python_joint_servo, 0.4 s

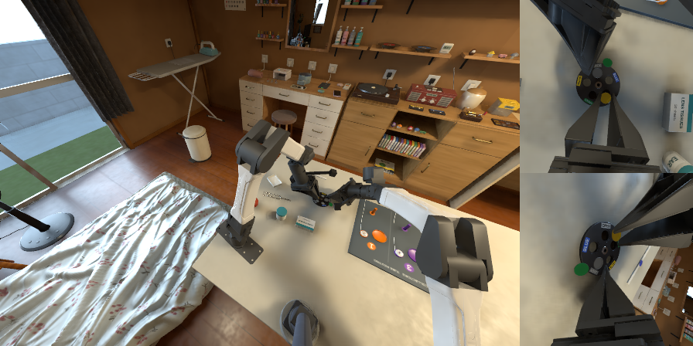R joints 36 53 67 22 60 53, 462 132 15, 15 71 -68, 6 68 73, 0. L joints 3 17 115 39 63 106, 417 167 33, 11 -47 -88, -98 -20 -1, 17. Camera -99 53 647, 53 46 -71, 66 -75 0
right.servo_j([0.626, 0.929, 1.167, 0.381, 1.056, 0.931])
right.gripper.move(0.000)
left.servo_j([0.048, 0.305, 2.011, 0.678, 1.092, 1.857])
left.gripper.move(0.017)

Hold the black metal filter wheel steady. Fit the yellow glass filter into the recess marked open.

left.servo_j([0.052, 0.301, 2.015, 0.674, 1.092, 1.858])
left.gripper.move(0.016)
